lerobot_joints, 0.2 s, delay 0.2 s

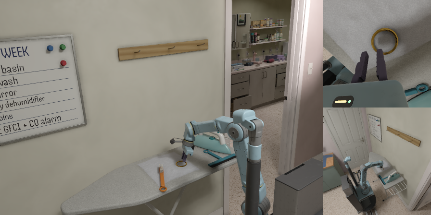R joints -18 9 -9 102 -1 71 94, 493 126 933, 12 28 -95, 92 -39 0, 20. Torso joints 288. Camera -638 924 1688, 82 -49 -30, -53 -85 -7
{"j1.pos": -17.9, "j2.pos": 8.6, "j3.pos": -9.1, "j4.pos": 102.1, "j5.pos": -0.9, "j6.pos": 71.4, "j7.pos": 94.2, "grip.pos": 28, "t1.pos": 287.5}

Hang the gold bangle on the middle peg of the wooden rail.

{"j1.pos": -20.3, "j2.pos": 10.6, "j3.pos": -9.0, "j4.pos": 102.7, "j5.pos": 0.0, "j6.pos": 66.2, "j7.pos": 103.9, "grip.pos": 28, "t1.pos": 287.6}
